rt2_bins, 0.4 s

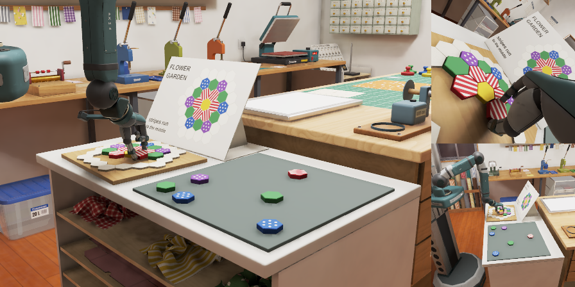R 428 321 38, 18 7 -98, 70 69 18, 25, tips 14 19 124, 15 73 125, 6 45 64. Base. Camera 137 -961 399, 36 90 -25, 92 -38 -1

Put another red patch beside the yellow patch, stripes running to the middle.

0 129 128 127 128 128 128 197 128 123 129 127 133 129 128 128 128 128 128 128
